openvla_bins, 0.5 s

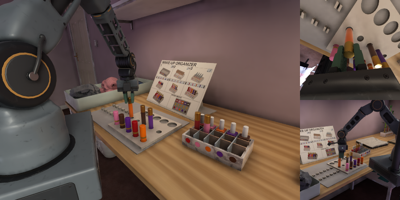R -100 0 748, 5 94 33, 100 -5 -1, 20. Base. Camera 358, -5 -94 -33

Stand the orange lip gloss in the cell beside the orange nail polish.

141 73 96 128 128 128 0 128 128 128
